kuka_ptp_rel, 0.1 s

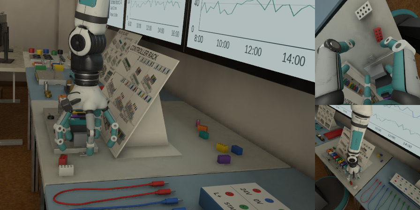R joints 54 78 110 -11 -9 -135, 264 -269 826, 3 1 -100, -3 100 1, 106, tips 0 -61 147, 58 -19 147, 36 49 147, -36 49 146, -58 -19 147. Torso joints 983. Base. Camera 124 -1185 1160, 32 92 -24, 95 -31 9

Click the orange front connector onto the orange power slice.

PTP_REL {A1 -0.11, A2 -1.49, A3 1.21, A4 -0.32, A5 0.28, A6 0.43}
GRIP(103.5)
SET_thumb({thumb_x 0.0, thumb_y 2.2, thumb_z 0.0})
SET_index({index_x -1.2, index_y 1.4, index_z 0.0})
SET_middle({middle_x -0.6, middle_y -1.5, middle_z 0.0})
SET_ring({ring_x 1.3, ring_y -2.3, ring_z 0.0})
SET_little({little_x 2.6, little_y 1.4, little_z 0.0})
